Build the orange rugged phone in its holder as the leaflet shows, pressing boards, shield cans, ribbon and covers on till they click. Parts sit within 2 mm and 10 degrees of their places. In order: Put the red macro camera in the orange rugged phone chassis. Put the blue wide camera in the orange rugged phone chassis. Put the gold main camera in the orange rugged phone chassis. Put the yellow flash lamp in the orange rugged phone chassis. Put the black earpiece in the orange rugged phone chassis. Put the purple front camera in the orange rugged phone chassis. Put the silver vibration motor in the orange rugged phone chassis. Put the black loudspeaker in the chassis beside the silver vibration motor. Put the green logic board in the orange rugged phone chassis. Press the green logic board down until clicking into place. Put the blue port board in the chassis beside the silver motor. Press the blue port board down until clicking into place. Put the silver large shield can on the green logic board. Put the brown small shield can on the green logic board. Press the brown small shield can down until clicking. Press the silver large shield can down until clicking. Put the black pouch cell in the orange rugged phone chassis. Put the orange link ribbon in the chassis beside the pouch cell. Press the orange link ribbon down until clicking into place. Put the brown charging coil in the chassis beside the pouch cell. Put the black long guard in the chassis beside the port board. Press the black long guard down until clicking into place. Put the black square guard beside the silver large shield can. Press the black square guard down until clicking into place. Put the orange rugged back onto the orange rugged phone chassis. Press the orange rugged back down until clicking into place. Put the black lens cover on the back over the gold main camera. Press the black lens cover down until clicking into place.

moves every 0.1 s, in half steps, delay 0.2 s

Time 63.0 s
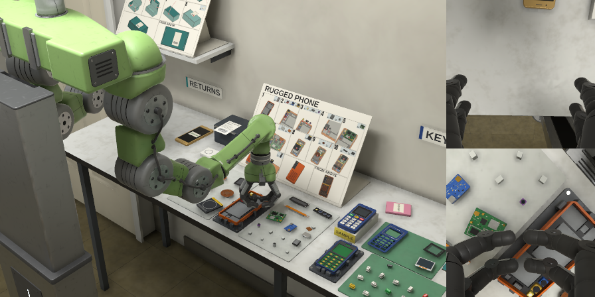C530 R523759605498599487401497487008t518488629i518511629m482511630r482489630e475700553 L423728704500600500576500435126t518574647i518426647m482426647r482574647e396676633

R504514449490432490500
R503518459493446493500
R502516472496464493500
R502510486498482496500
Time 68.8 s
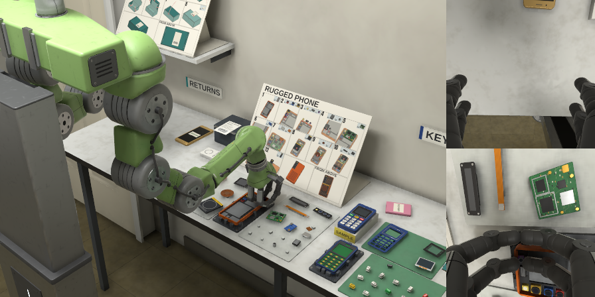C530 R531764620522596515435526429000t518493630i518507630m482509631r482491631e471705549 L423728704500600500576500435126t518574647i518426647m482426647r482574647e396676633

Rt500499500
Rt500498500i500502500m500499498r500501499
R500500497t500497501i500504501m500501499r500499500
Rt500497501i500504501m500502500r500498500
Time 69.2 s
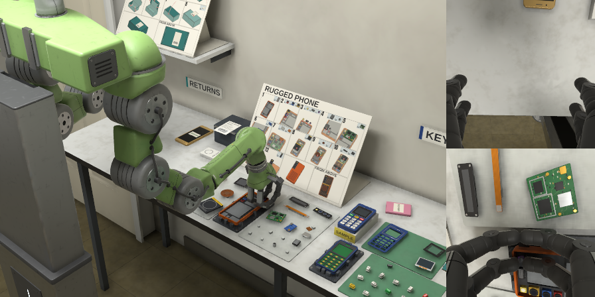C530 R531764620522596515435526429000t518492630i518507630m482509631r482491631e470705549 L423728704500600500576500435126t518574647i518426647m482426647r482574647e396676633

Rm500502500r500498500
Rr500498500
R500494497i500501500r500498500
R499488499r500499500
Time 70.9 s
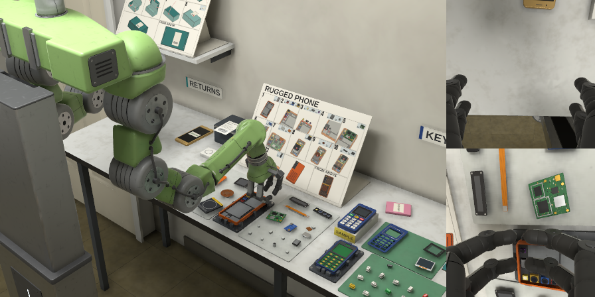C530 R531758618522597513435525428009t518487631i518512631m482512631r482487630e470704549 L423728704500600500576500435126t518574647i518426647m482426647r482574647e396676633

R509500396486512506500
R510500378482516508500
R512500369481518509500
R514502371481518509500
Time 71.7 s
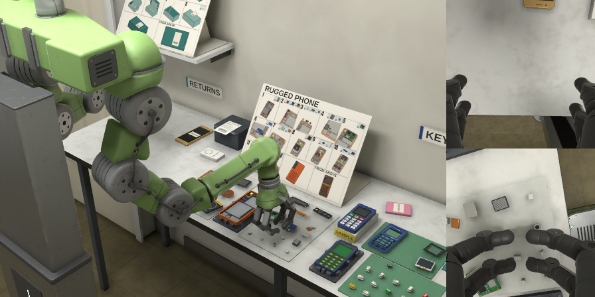C530 R535760575513599491420505440012t518486631i518514631m482513631r482486631e465704536 L423728704500600500576500435126t518574647i518426647m482426647r482574647e396676633

R502510474
hold
hold
R499500499
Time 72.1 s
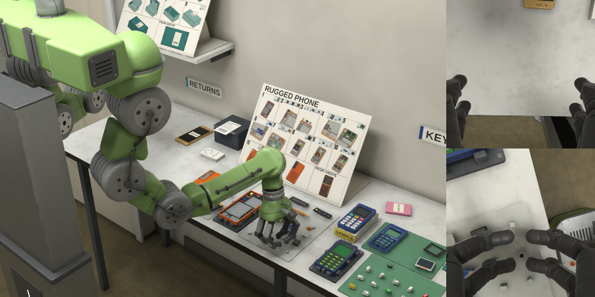C530 R536763566510598486417500444012t518486631i518514631m482513631r482486631e464704534 L423728704500600500576500435126t518574647i518426647m482426647r482574647e396676633

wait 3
R499510499
R499520499
R499520499
R499510499t500504500i500497500m500497500r500503500
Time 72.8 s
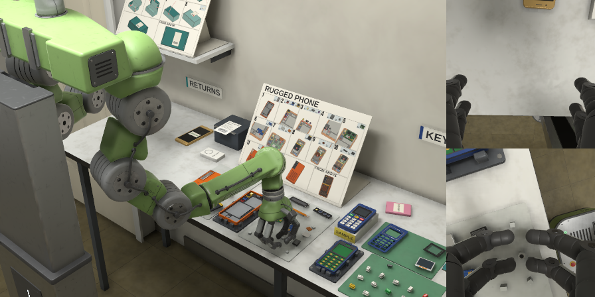C530 R536764566510598486417500444012t518486631i518514631m482513631r482486631e464704534 L423728704500600500576500435126t518574647i518426647m482426647r482574647e396676633

Rt500506500i500495500m500495500r500505500
R500500500i500495500m500495500r500505500
Rt500504500i500495500m500495500r500505500
Rt500504500i500495500m500499500r500501500
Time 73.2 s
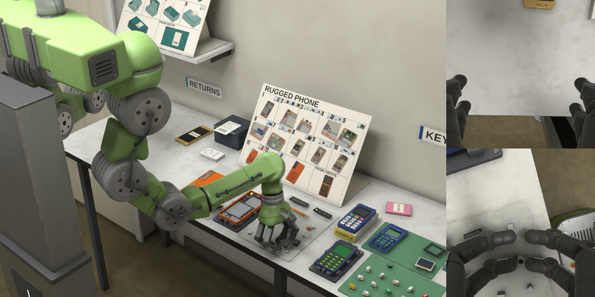C530 R535767566510598486417500444006t518489631i518511631m482511631r482489631e464705534 L423728704500600500576500435126t518574647i518426647m482426647r482574647e396676633

Rt500504500i500496500r500500499
Rt500500498i500498498m500495497r500504497
hold
Rr500505498
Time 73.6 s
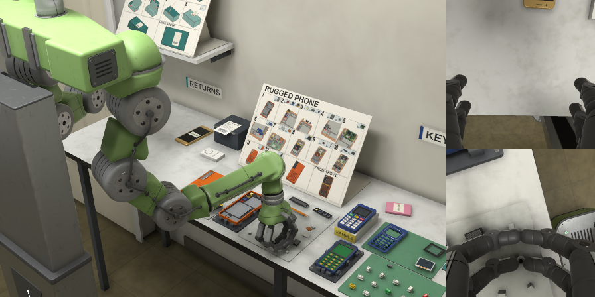C530 R536766567510598486417500444000t518494632i518507631m482510632r482489631e464705534 L423728704500600500576500435126t518574647i518426647m482426647r482574647e396676633

hold
hold
Rt500503499i500496498m500493496r500508496
R500498497t500504497i500494496m500490494r500510494
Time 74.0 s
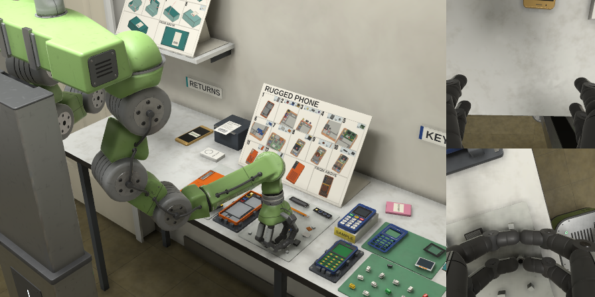C530 R536767567510598486417500444000t518492630i518506630m482510631r482489631e464705534 L423728704500600500576500435126t518574647i518426647m482426647r482574647e396676633

R500492497t500501500i500499500m500495498r500505498
R497482500m500496498
R488472508500510503500
R474468519502524504500i500499499
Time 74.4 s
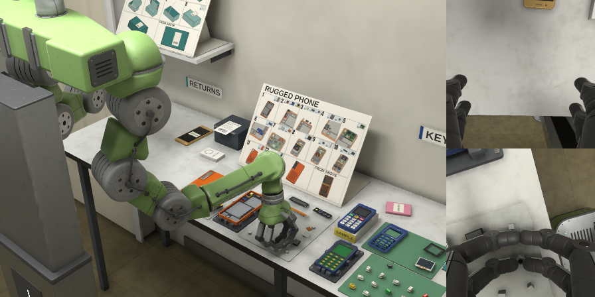C530 R536766567510598486417500444000t518493630i518506630m482510631r482489631e464705534 L423728704500600500576500435126t518574647i518426647m482426647r482574647e396676633

R456476535502544507500
R438490549503560508500
R426498559506572511500
R419500564509580511500
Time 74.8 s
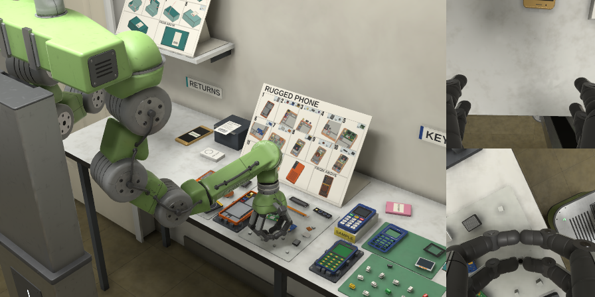C530 R529760572504599485407498463000t518493630i518506630m482510631r482489631e464704535 L423728704500600500576500435126t518574647i518426647m482426647r482574647e396676633

R416500567510582510500
R416500567512582508500
R417502562512578508500
R424504558512572505500
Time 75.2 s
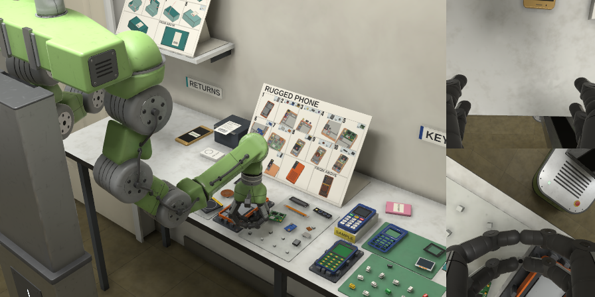C530 R512761586492599492402493518000t518493630i518506630m482510631r482489632e463705536 L423728704500600500576500435126t518574647i518426647m482426647r482574647e396676633

R441508546510556504500
R459512530509540503500
R478510515506522503500
hold
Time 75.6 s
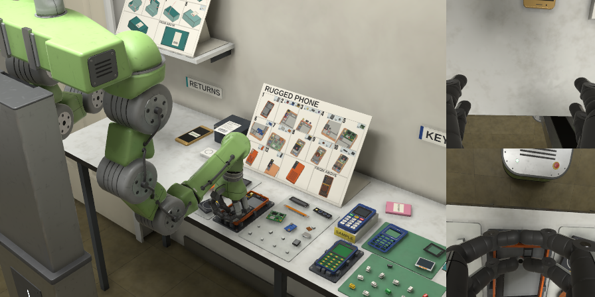C530 R498762597488599504420488559000t518493630i518506630m482510631r482489632e459709534 L423728704500600500576500435126t518574647i518426647m482426647r482574647e396676633

hold
hold
R500500497500500500500
hold
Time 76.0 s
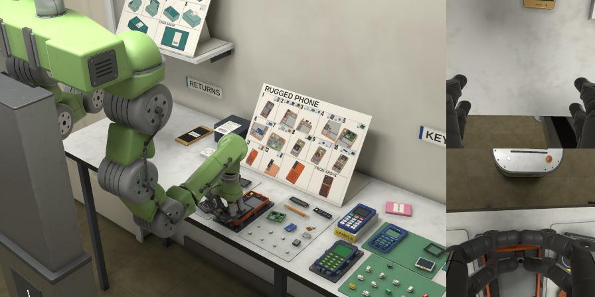C530 R496763598487599506424486564000t518493630i518506630m482510631r482489632e458711533 L423728704500600500576500435126t518574647i518426647m482426647r482574647e396676633

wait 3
R500502500
R500506500
R499508501
R499506501
R499506499
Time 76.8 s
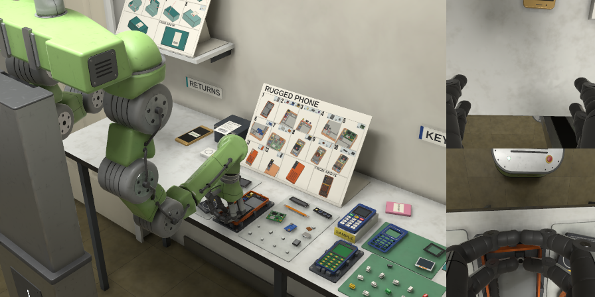C530 R496764599487599506424486564000t518493630i518506630m482510631r482489632e458711533 L423728704500600500576500435126t518574647i518426647m482426647r482574647e396676633

R500504497
R500502494
R500500494
R500500494t500499500i500501500m500497498r500503498
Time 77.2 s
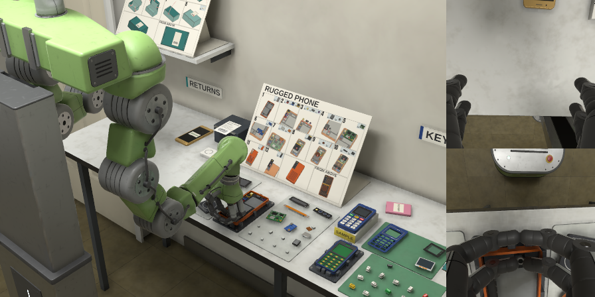C530 R496765599487599506424487564000t518493630i518506630m482510631r482490631e458711533 L423728704500600500576500435126t518574647i518426647m482426647r482574647e396676633

Rt500497501i500503501m500500499r500500499
Rt500495501i500505501m500502499r500498499
Rm500502499
Rt500498500i500503500m500502500
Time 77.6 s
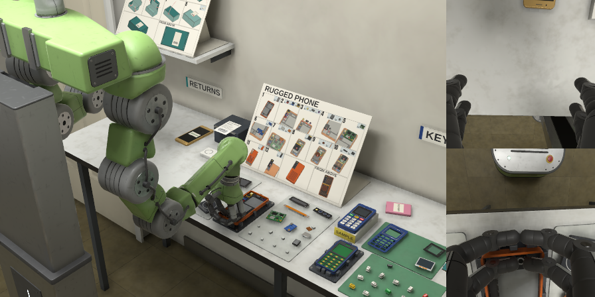C530 R496765598487599506424486564000t518492630i518508630m482510631r482490631e458711533 L423728704500600500576500435126t518574647i518426647m482426647r482574647e396676633

hold
R500494497
R500488497
R499480499
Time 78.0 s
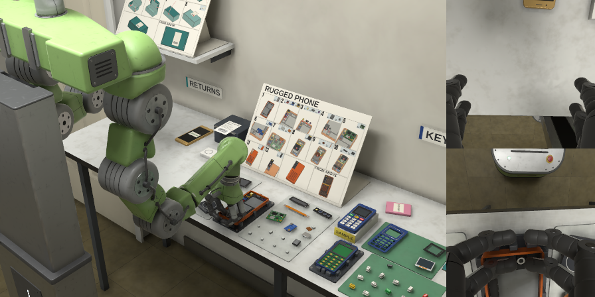C530 R496765598487599506424486564008t518488631i518512630m482512631r482488631e458711533 L423728704500600500576500435126t518574647i518426647m482426647r482574647e396676633

R499476499
R499476499
R500478497
R500486497
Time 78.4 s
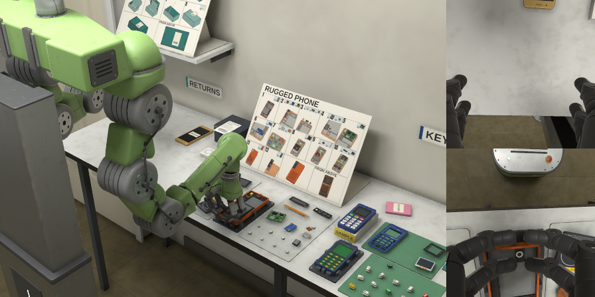C530 R496761598488599506424486564008t518488631i518512630m482512631r482488631e458710533 L423728704500600500576500435126t518574647i518426647m482426647r482574647e396676633

hold
hold
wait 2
R514498491499488499500t500495500i500505500m500505500r500495500
R533498482496472499500t500492500i500508500m500508500r500493500
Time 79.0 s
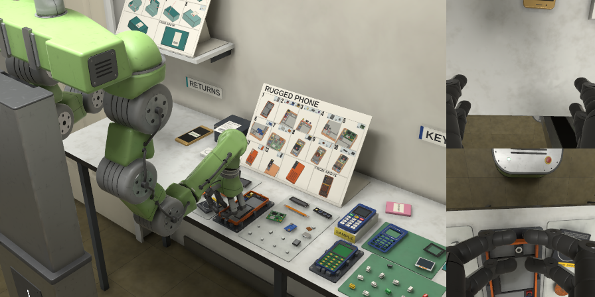C530 R496759598487599506424486564008t518488631i518512630m482512631r482488631e459710533 L423728704500600500576500435126t518574647i518426647m482426647r482574647e396676633

R557498471493454499500
R575500461490438499500r500496500
R589500455489424498500
R595498451487418496500
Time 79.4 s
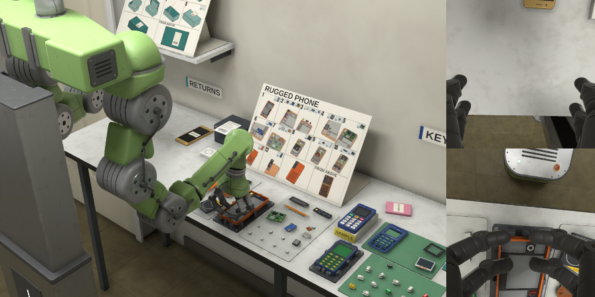C530 R503759595487599501414488549021t518481631i518518630m482518631r482482631e461708536 L423728704500600500576500435126t518574647i518426647m482426647r482574647e396676633

R597498449487414491500
R597498446488414489500
R596498444490414488500
R597498446492414488500
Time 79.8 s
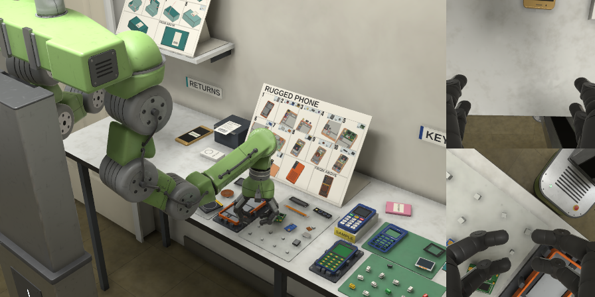C530 R522759585493599487400492496024t518480631i518520630m482520631r482480631e469703541 L424728704500600500576500435126t518574647i518426647m482426647r482574647e396676633

R592506449494418486500
R582514453495426487500
R564516464497442489500
R544514476498460490500
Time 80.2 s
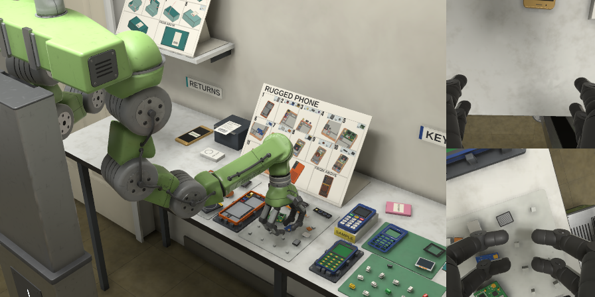C530 R542759574510598482420497441024t518480631i518520630m482520631r482480631e473702541 L423728704500600500576500435126t518574647i518426647m482426647r482574647e396676633

R522508488501478493500
R507502496
hold
hold
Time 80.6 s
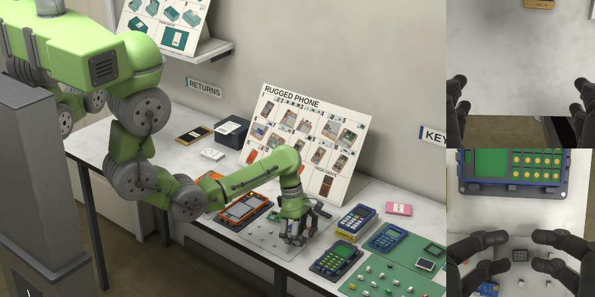C530 R553762569520597486442500419024t518480631i518520630m482520631r482480631e473703539 L424728704500600500576500435126t518574647i518426647m482426647r482574647e396676633

hold
hold
R499506499504500507500
R499510499509500514500
R500514500508500512500
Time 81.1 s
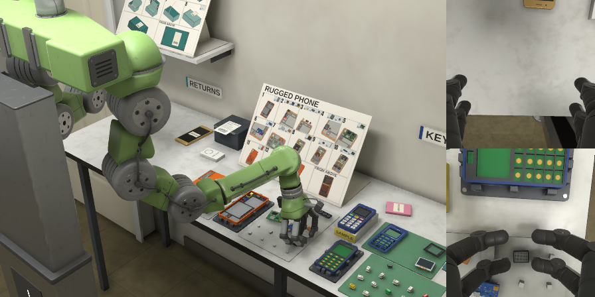C530 R553762569521597486442501419024t518480631i518520630m482520631r482480631e473703539 L423728704500600500576500435126t518574647i518426647m482426647r482574647e396676633

R500514500
R499512499
R499508499t500504500i500497500m500497500r500503500
Rt500506500i500495500m500495500r500505500
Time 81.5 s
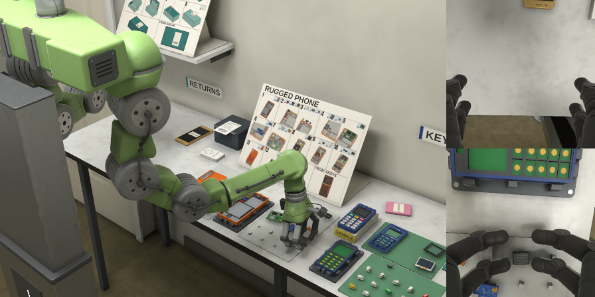C530 R553765569514599490442500419024t518480631i518520630m482520631r482480631e476703539 L424728704500600500576500435126t518574647i518426647m482426647r482574647e396676633

Rm500495500r500505500
Rt500504500i500495500m500495500r500505500
Ri500495500m500499500r500501500
Rt500503500
